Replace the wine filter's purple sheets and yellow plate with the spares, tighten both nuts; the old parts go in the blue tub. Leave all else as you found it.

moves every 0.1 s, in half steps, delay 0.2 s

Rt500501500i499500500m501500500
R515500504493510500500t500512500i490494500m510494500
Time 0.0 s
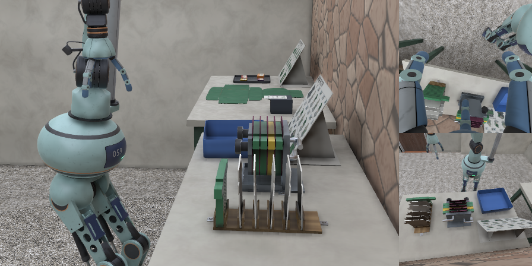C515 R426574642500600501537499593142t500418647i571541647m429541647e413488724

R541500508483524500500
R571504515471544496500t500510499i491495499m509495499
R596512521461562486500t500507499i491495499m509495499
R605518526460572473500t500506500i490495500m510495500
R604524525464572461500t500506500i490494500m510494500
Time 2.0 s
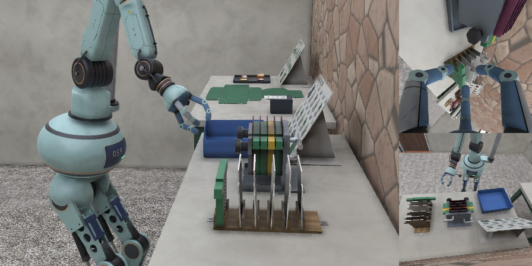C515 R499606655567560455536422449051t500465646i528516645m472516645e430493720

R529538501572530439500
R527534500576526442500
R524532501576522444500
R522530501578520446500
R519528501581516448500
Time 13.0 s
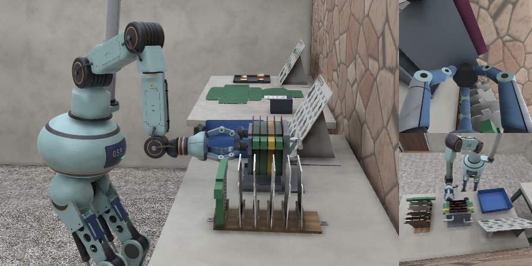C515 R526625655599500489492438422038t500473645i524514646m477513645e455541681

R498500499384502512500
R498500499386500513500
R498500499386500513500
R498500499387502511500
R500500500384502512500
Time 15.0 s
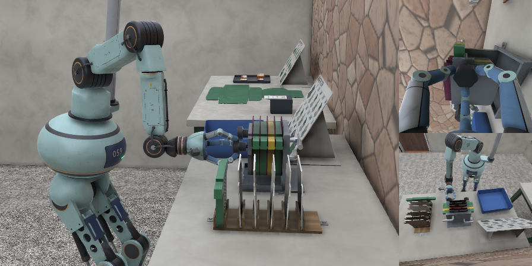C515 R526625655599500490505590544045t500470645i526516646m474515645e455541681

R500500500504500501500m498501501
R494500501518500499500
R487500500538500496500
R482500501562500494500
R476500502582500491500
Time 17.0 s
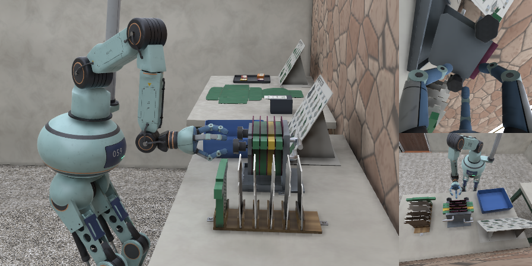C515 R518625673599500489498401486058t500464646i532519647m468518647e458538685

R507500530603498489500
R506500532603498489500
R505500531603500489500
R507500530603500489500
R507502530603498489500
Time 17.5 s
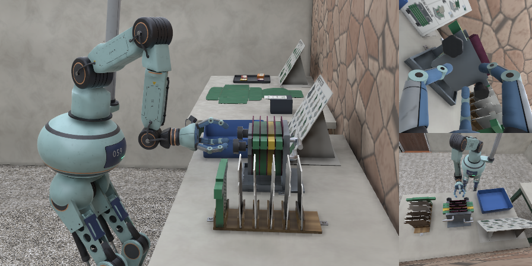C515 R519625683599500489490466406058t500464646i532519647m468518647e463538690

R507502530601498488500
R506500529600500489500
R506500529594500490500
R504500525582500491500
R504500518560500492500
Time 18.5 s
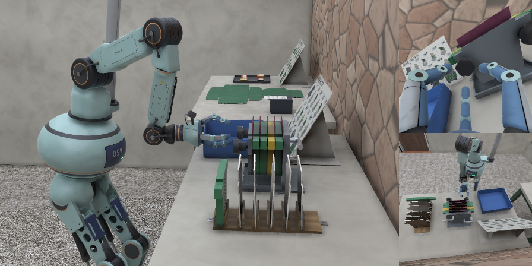C515 R522625695599500489495587450058t500464646i532519647m468518647e469539698

hold
R514500501503500500500
R528500499506500499500
R535500496
R534502498502500501500
R530500497
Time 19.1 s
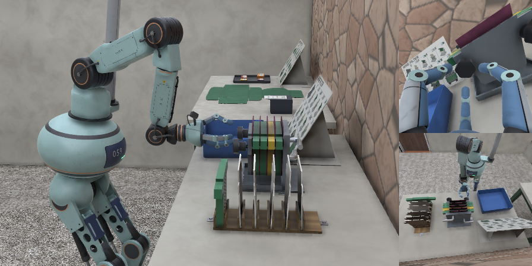C515 R526625694599500490495588453058t500464646i532519647m468518647e470539700

R524500498t500506500i495497500m505497500
R513500500t500512500i489494500m510494500
R503500500t500512500i489494500m510494500
Rt500502500i498499500m502499500
Rt500506497i492495496m507496497
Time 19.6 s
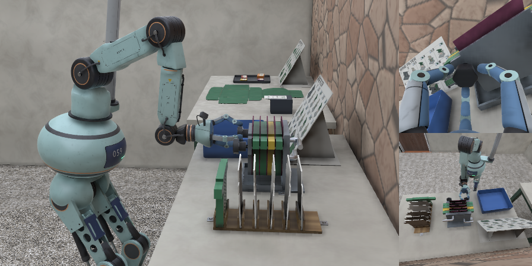C515 R532625694599500490495588453048t500469647i528516647m472516647e471538702

Rt500514493i482489490m517490491
Rt500516493i481488490m519489490
Rt500518492i479487489m520488489
Rt500520491i477486487m522487487
Rt500522490i474484485m525485486
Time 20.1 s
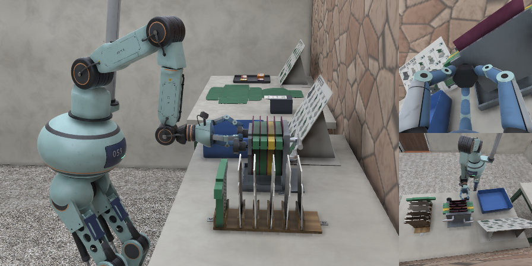C515 R532625694599500489495588453038t500472646i523514646m477513645e471538702

hold
R497500500493500500500i475484485
R497500500454500505500
R497500500411500509500
R497500500392500512500
R497500500389502512500
R497500500387502511500
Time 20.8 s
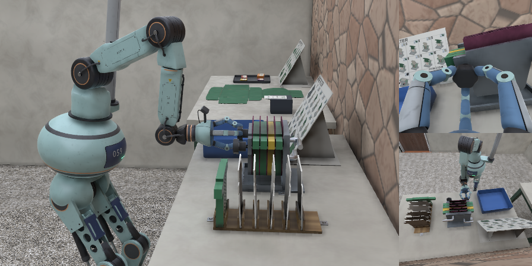C515 R532625694599500490492559420038t500472646i523514646m477513645e471538702

R497500500387500511500
R497500500389500512500
R497500500389500512500i476482485
R497500500387502511500
R496500502384502512500
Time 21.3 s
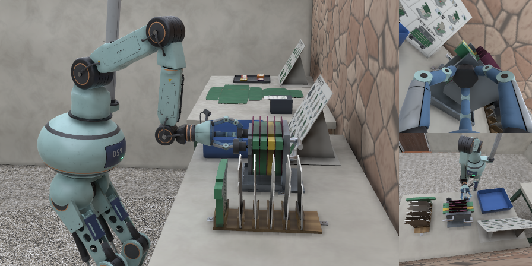C515 R532625694599500490491457410038t500473646i523514646m477513645e471538702

R498500503389500512500
R498500503389500512500
R498500503389500512500
R498500503389502512500
R496502502390500511500
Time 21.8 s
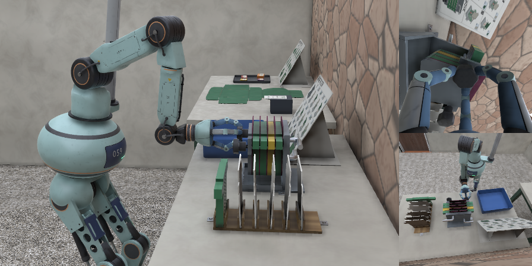C515 R532625694599500490501400506038t500473646i523514646m477513645e471538702

R498502503387500511500
R498502503387500511500
R498502503389500512500
R496502502389500512500
R497502500387500511500
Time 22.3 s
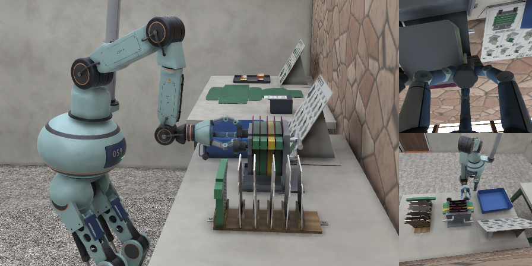C515 R531625694599500490509448585038t500473646i523514646m477513645e471538702

R497502500387502511500
R497502500389502512500
R497502500389500512500
R497502500389500512500
R497502500389500512500i477481486
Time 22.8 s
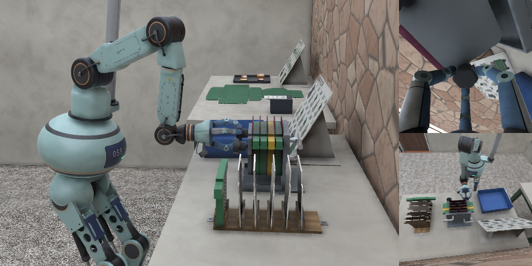C515 R531625694599500489509551586038t500473646i523514646m477513645e471538702

R497502500396500510500t500516493i482486490m519488490
R497502500435500507500t500506498i493495497m507496497
Rt500499500i500501500m499501500
R497500500497500500500t500498500i502502500m497502500
Rt500497500i503502500m497502500
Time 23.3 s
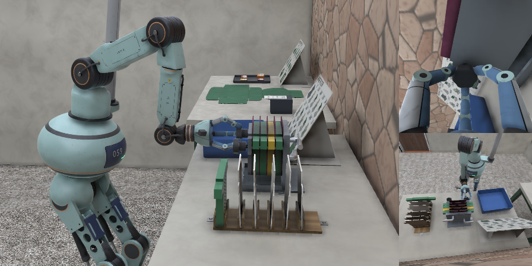C515 R531625694599500490502598522040t500471646i524514646m476513646e471538701

hold
hold
Rt500499500i502501500m498502500
R500500500508500499500i503501501m498502501
R500500500549500494500t500498501m498502501
R500498500592500491500
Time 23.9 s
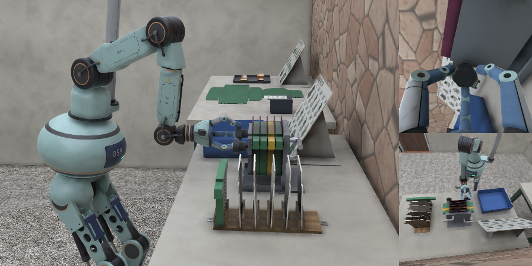C515 R531625694599500490502597522048t500467646i527516646m472516646e471538701

R500498500610500489500
R500500500611500488500m499500500
R500500500614500487500
R500500500613498489500
R500500500614498487500
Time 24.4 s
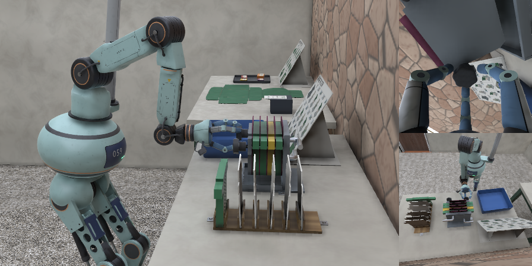C515 R531625694599500489510543590052t500466647i529517647m471517647e471538701

R501500498614500487500
R502500501614500487500
R500500500613498489500
R500500500613498489500
R500500500614500487500
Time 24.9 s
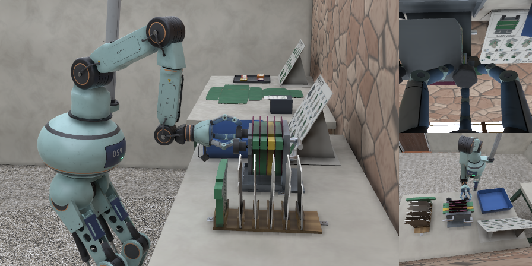C515 R531625694599500489509440580052t500466647i529517647m470517647e471538702

R500500500613500489500
R500500500614498487500
R500500500614498487500
R500502500614498487500
R500500500614500487500
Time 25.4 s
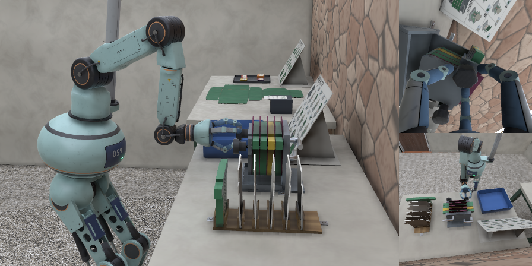C515 R531625694599500490498401484052t500466647i529517647m470517647e471538702

R500500500616500488500
R500500500613498489500
R498500499611498488500
R500500500614500487500
R500500500614500487500
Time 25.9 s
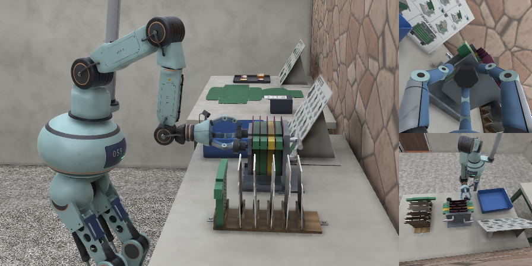C515 R531625694599500490490469405052t500466647i529517647m470517647e471538701

R500500500613500489500
R500500500606500489500t500507500i494497500m505497500
R500500500565500493500t500512500i490494500m511494500
Rt500504500i498499500m503499500
R500500500503500500500t500507497i490494496m509495497
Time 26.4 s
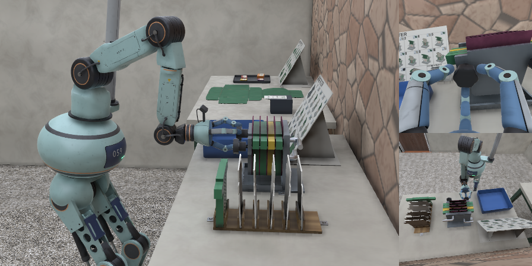C515 R531625694599500489492566426043t500471647i526515647m474515647e471538702

Rt500516492i479488489m519489490
Rt500524488i470483482m528484483
Rt500523489m527484484
Rm526485485
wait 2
R498502499455500504500
R498502499410500511500
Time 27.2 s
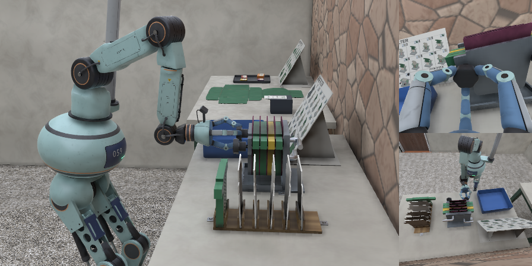C515 R531625694599500489492567426038t500473646i524514646m477513646e471538702

R498502499394500511500
R498502499394500511500
R498502499392502512500
R498502499393502510500
R498502499394500511500
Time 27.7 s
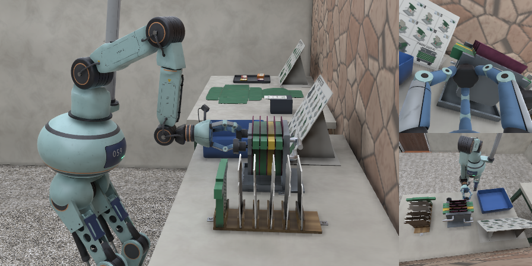C515 R531625694599500490490499401038t500473646i524514646m477513646e471538701

R497500498393500513500
R497500498392502512500
R497500498393502510500
R497500498393500510500t500521490i472482483
R497500498392500512500
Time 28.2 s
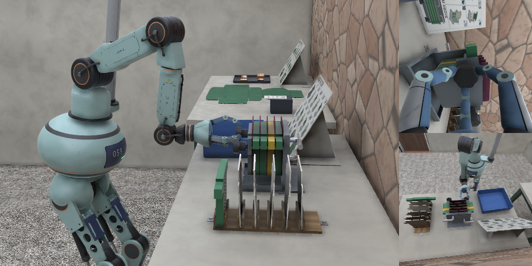C515 R531625694599500489495409458038t500474646i524515646m477513646e471538701

R498500499392502512500
R498500499392502512500
R498498499394502511500
R498498499394500511500
R497500500394500511500
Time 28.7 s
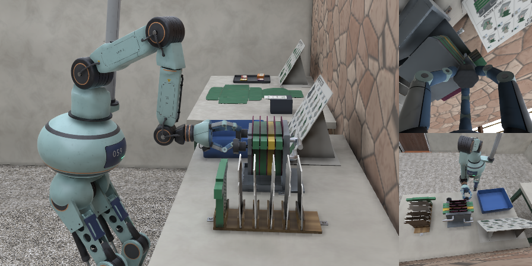C515 R531625694599500490505412547038t500474645i524515646m477513646e471538701

R497500500394502511500
R497500500393502510500
R497500500393500510500t500521491i473481484m527486485
R497500500393500510500
R497500500394502511500
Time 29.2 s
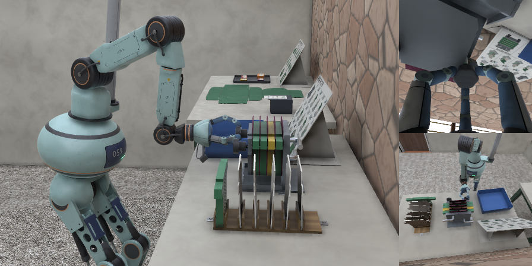C515 R530625694599500490510504599038t500474646i523515646m476513646e471538701

R497500500394502511500
R497500500400500511500t500516494i479485489m521490490
R497500500438500506500t500506498i492495497m508496497
R498500499479500502500t500499500i501501500m499501500
Rt500497500i502502500m497502500
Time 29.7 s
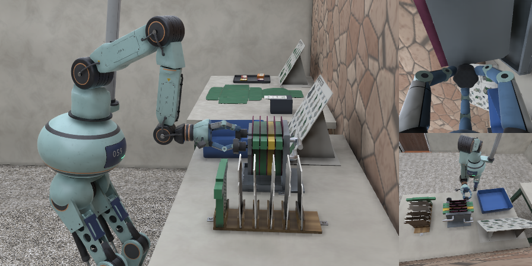C515 R530625694599500490506581558038t500473646i524514646m477513646e471538701

R500500500t500495500i504502500m496502500
Rt500492500i507503500m494504500
hold
hold
R497500500503500502500
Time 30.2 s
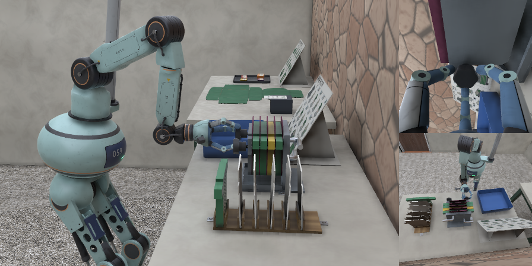C515 R530625694599500490505586550052t500466646i529518646m470516646e471538701

R489498502517504510500
R480496503537508520500
R471494506561514532500
R465492507577522540500t500505500i496497500m505498500
R463488510583534539500t500511500i490494500m510495500
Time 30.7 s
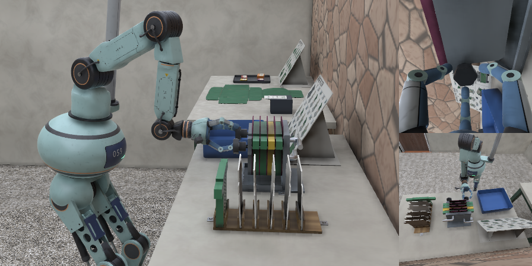C515 R527625694598514487499574567058t500463646i532519646m468518646e466526705

R464486511585542536500t500511500i490494500m510494500
R471486516582548531500t500511500i490494500m510494500
R473484520579554528500t500511500i490494500m510494500
R478480526574558528500t500502499i497498499m503498499
R482478531571562525500t500509496i487492494m513493494
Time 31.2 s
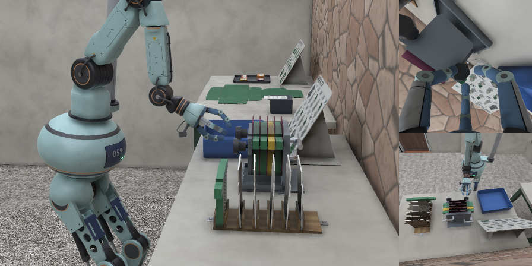C515 R517623697581556481518507598032t500477646i521512647m479512646e447501722

R486476539567566524500t500502500i497498499m503498499
R490474547557562527500t500510497i488493495m512493495
R494470558533532532500t500515493i483490489m517490489
R499466569515506536500t500499501i501501501m499501501
R503464580521522535500t500502500i496498499m504498499
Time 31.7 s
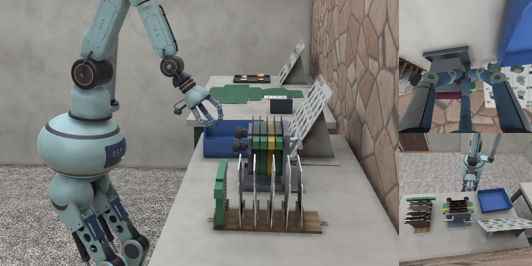C515 R512618707556581483568467566011t500485645i511506644m489506644e435492733

R506462589532550534500t500493504i507505505m493505505
R508460593532560531500t500501500i498499500m502499500
R510462597527558530500t500495503i506504504m493504504
R510464597521552528500m495503503
R513466594517546525500
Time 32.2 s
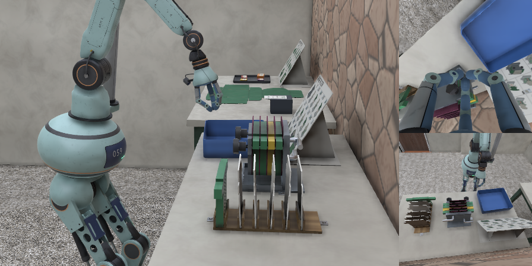C515 R510607729524597492593480531007t500487645i509505644m491505644e430490740

R510472577512536521500
R510482554506522515500
R506492529504512508500
R503498510
hold
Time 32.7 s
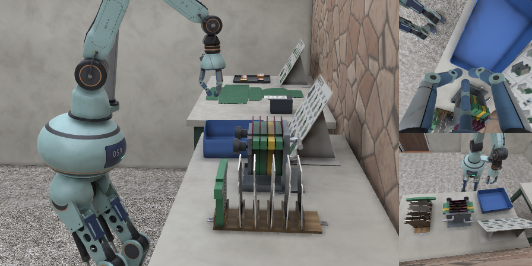C515 R512599751501600499600499491015t500484647i513507646m486508647e437492744

hold
hold
hold
R501502498
hold
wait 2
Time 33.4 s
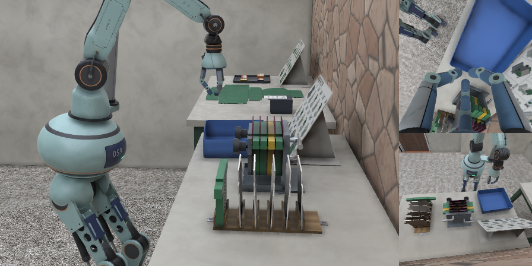C515 R512599752500600500599500489015t500484647i513508646m486508647e438492744

B501499500
B504496500
B509491500
R502500497 B514486500
B518481500
B521477500
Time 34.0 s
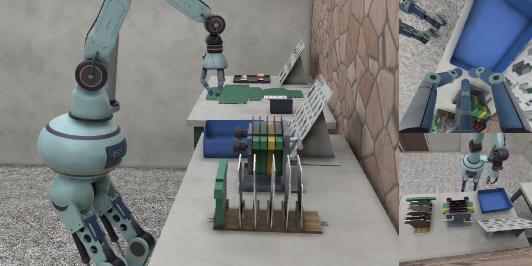C515 R513599749500600500599500489015t500484647i513508646m486508647e439492742

B525474500
B529471500
B531468500
B533466499
B534464499
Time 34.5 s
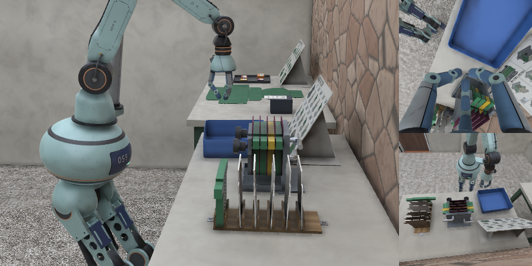C515 R521599730500600500599500489015t500484647i513508646m486508647e445492725

B534464500
B535464500
B535464500
B534464500
B532466500
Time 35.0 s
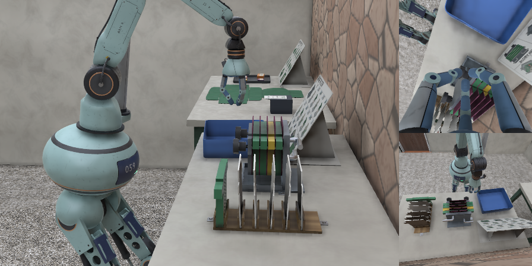C515 R531599705500600500599500489015t500484647i513508646m486508647e455492700

B530469500
B528472500
B524475500
B520479499
B516483499
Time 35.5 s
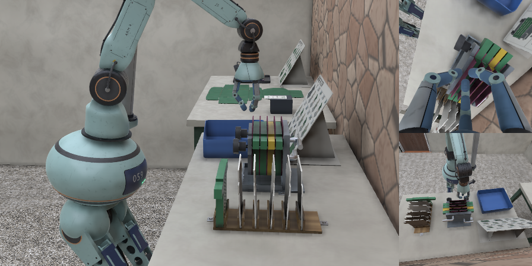C515 R540599682500600500599500489015t500484647i513508646m486508647e465492676

B512488500
B507493500
hold
hold
hold
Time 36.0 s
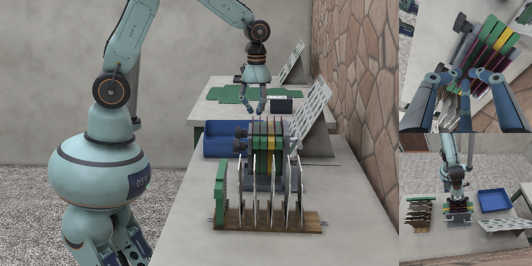C515 R544599672500600500599500489015t500484647i513508646m486508647e469492666

hold
hold
hold
hold
R498510503
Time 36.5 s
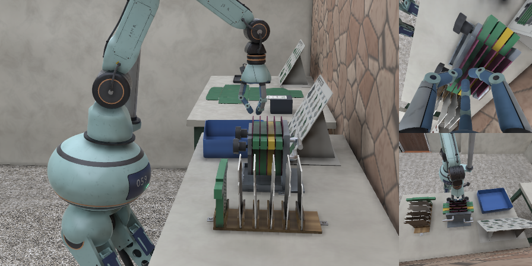C515 R543599673500600500599500489015t500484647i513508646m486508647e469492666

R495518504500498500500
R495518504
R496514502
hold
R499502502
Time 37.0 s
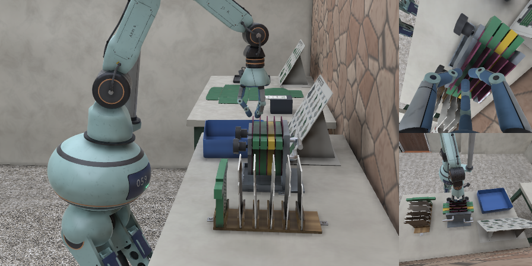C515 R542602674500600500599500490015t500484647i513508646m486508647e470493666

hold
R500500500
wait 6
R499500502
hold
hold
hold
R498510493
R497522490500502500500
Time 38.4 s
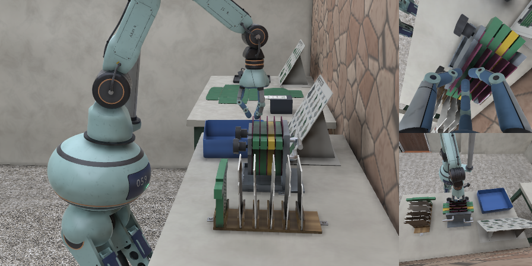C515 R542603674500600500599500490015t500484647i513508646m486508647e470493666

R498526493
R500522497
R500514500
hold
R500500500
